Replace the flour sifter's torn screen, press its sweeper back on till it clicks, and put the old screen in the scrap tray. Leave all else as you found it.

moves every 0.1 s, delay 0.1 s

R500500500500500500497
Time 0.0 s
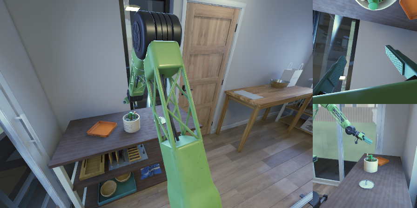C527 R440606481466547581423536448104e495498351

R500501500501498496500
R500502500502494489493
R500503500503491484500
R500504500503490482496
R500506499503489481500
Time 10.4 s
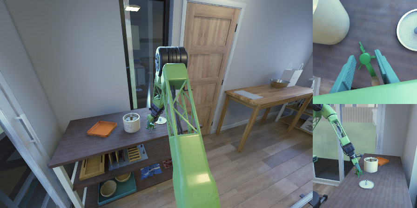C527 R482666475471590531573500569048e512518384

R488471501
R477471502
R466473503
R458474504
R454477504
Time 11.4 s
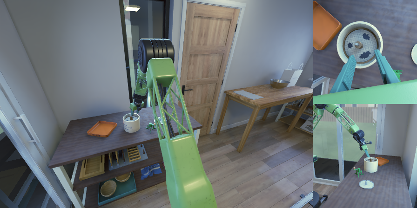C527 R446642479471591531573500569048e495513374

R488498501501499501500
hold
hold
hold
R498505503
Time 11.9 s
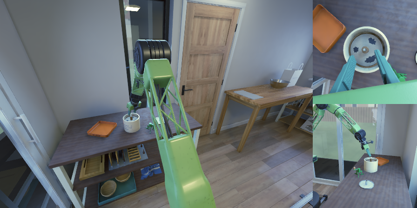C527 R441642479470590531572500569048e492514374

R495511506500501500500
R492519509
R492523509
R494526508
R496524504
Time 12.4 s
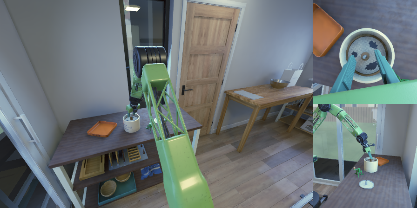C527 R438652483471590531573500569048e488521381

R498519502
R499512500
R500506500
hold
hold
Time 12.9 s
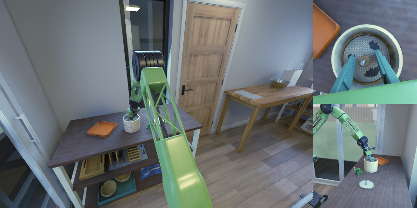C527 R437658484470590532573500569048e487524384

R500500500499500500460
R500500500499500500460
R500500500500500500460
hold
hold
hold
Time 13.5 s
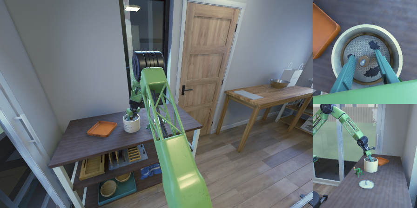C527 R437658484470590531573500568044e487524384

R500500500500500500462
hold
hold
hold
hold
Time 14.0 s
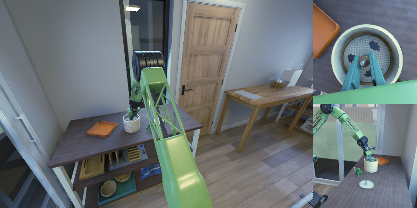C527 R437658484470590531573500569021e487524384

hold
R500495500
R500488500
R500479500
R500473500
R500468500
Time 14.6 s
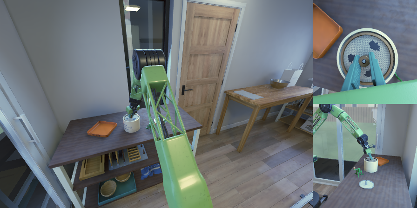C527 R437650484470590531573500569021e488520380

R498467499
R483475498500499500500
R466486497500497500500
R455498495500496499500
R453504495500495500500
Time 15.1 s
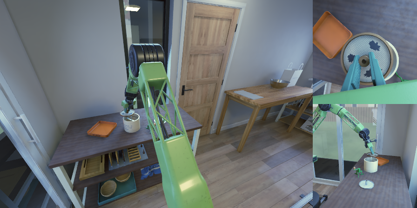C527 R427639483470591530571500571021e486517376

R451509495500495501500
R452513495500496500500
R453515495501496500500
R454518494501496501500
R455521495500495501500
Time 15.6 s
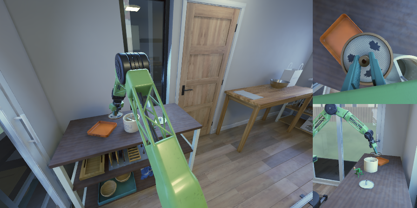C527 R401646480468590528565500576021e471525378

R456524495500495500500
R458527495500496500500
R460529496500496501500
R465531496500496501500
R470530496500496500500
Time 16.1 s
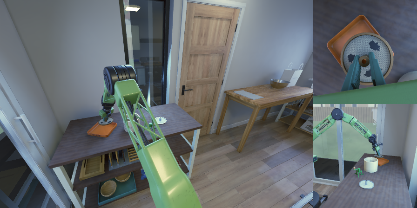C527 R376662478465591524557500582021e453541383

R478524497500496500500
R486517499500497500500
R494508499
hold
hold
